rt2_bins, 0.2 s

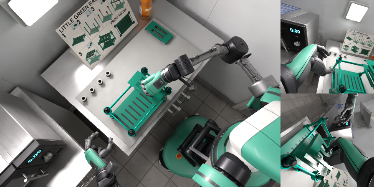R 521 67 251, 48 0 -88, 0 100 0, 1, tips 15 36 124, 17 58 125, 7 45 62, -10 43 56, -22 42 51. L 510 350 290, 30 -68 -67, -91 -41 0, 42, tips 15 -18 124, 24 -75 125, 7 -76 125, -10 -40 66, -21 -39 60. Base. Camera 382 273 1069, 17 -20 -97, -76 -65 0

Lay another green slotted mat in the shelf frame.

0 127 164 124 128 128 128 255 128 128 128 128 128 128 128 128 128 128 128 128 128 128 128 128 128 128 128 128 128 143 128 128 128 128 128 128 128 128 128 128 128 128 128 128 128 128 128 128
